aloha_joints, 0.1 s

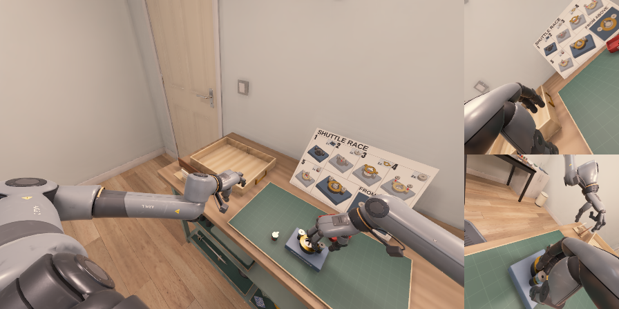R joints 55 49 -60 96 102 -66 -58, 528 -63 876, -1 -1 -100, -25 97 -1, 30, tips 17 23 124, 26 70 125, 6 70 125, -13 40 66. L joints 10 84 -42 125 2 -36 74, 550 279 926, 34 5 -94, -92 21 -33, 69, tips 16 -4 124, 27 -89 125, 6 -89 125, -13 -40 67. Torso joints 668. Camera 126 44 1440, 71 41 -57, 50 -87 0
[0.171, 1.458, -0.728, 2.177, 0.040, -0.635, 1.292, 0.72, 0.016, -0.004, 0.124, 0.027, -0.089, 0.125, 0.006, -0.089, 0.125, -0.013, -0.040, 0.067, 0.962, 0.856, -1.054, 1.676, 1.782, -1.144, -1.006, 0.32, 0.017, 0.023, 0.124, 0.026, 0.070, 0.125, 0.006, 0.070, 0.125, -0.013, 0.040, 0.066, 0.668]

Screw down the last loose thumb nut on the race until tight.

[0.170, 1.458, -0.728, 2.177, 0.040, -0.634, 1.293, 0.72, 0.016, -0.004, 0.124, 0.028, -0.090, 0.125, 0.006, -0.089, 0.125, -0.013, -0.041, 0.066, 1.015, 0.753, -1.046, 1.519, 1.865, -1.348, -1.306, 0.31, 0.017, 0.023, 0.123, 0.026, 0.070, 0.125, 0.006, 0.070, 0.125, -0.013, 0.041, 0.066, 0.668]
